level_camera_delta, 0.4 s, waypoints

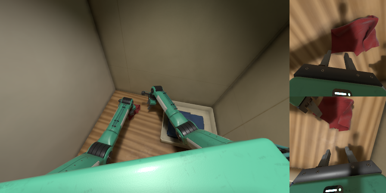R 34 816 537, -28 96 -2, -8 0 100, 50. L -129 856 460, -1 100 4, 77 -2 64, 44. Base. Head -9 52. Camera 905, 0 79 62, 100 0 0

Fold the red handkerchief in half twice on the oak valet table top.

R500500500 L501512508496487499500 B500500500 E501501
